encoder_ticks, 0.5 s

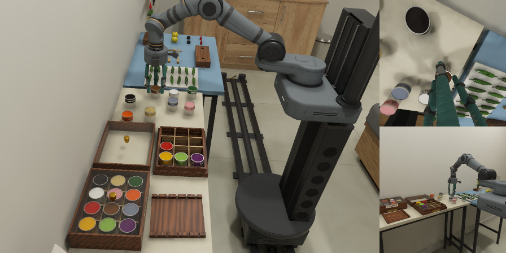R joints 8 2 55 69 -18 65 -91, 677 -106 45, 0 -1 -100, 90 -44 1, 55. Torso joints 732. Base. Camera 560 1183 802, -4 -80 -60, -100 -1 7
2140,2071,2678,2836,1842,2784,1010,55,732,0,0,2048

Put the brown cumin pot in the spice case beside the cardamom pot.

2140,2071,2677,2836,1842,2784,1009,41,732,0,0,2048
